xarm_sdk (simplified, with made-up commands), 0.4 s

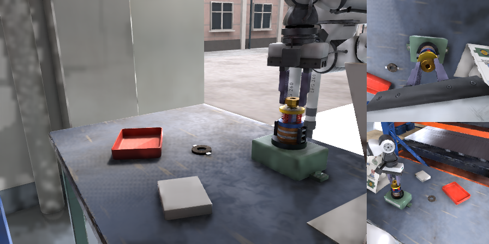R 633 30 160, 0 0 -100, 0 100 0, 32. Base. Camera 1257 249 311, -72 -63 -30, -65 76 -3
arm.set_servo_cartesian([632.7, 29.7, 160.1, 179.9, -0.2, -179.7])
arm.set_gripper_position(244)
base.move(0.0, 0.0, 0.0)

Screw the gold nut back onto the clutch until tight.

arm.set_servo_cartesian([632.7, 29.0, 159.0, 180.3, 0.1, -231.9])
arm.set_gripper_position(199)
base.move(0.1, 0.0, 0.0)
